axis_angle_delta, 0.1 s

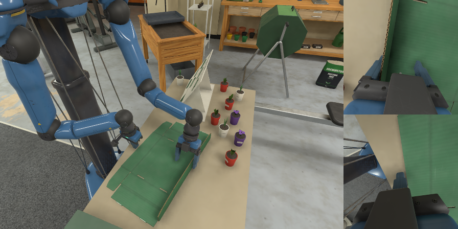R 278 -22 814, -5 17 -98, 100 1 -5, 0. L 548 18 820, 4 -34 -94, -100 -2 -4, 81. Base. Camera 792 -466 1573, -41 64 -65, 85 52 -3

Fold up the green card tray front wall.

right position: 1.0 -0.1 -0.1; rotation: -0.40 -0.78 -0.49 0.1
left position: 0.1 0.0 -1.1; rotation: 0.05 -0.99 0.09 1.4; gripper: 8.0
base: 0.0 0.0 0.0
